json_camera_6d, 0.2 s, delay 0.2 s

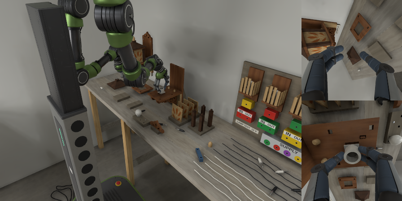R 78 -83 1619, 3 87 49, -81 31 -50, 31, tips 0 -25 145, 12 23 146, -12 24 146. L -186 -220 1719, 27 21 94, -19 97 -17, 40, tips 0 29 146, 12 -28 146, -12 -28 147. Base. Camera 1711, -3 -87 -50
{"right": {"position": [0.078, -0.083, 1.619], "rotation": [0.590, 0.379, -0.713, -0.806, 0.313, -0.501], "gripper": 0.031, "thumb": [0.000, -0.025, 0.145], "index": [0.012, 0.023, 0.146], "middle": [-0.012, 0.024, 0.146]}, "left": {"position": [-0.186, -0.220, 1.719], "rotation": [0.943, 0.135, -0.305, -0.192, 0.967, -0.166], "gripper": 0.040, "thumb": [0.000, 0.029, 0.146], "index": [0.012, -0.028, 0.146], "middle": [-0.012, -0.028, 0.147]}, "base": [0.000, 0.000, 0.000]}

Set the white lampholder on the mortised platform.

{"right": {"position": [0.078, -0.066, 1.628], "rotation": [0.583, 0.395, -0.710, -0.813, 0.298, -0.501], "gripper": 0.016, "thumb": [0.000, -0.011, 0.141], "index": [0.012, 0.012, 0.143], "middle": [-0.012, 0.011, 0.142]}, "left": {"position": [-0.186, -0.220, 1.719], "rotation": [0.943, 0.136, -0.304, -0.193, 0.967, -0.165], "gripper": 0.040, "thumb": [0.000, 0.029, 0.146], "index": [0.012, -0.028, 0.146], "middle": [-0.012, -0.027, 0.146]}, "base": [0.000, 0.000, 0.000]}
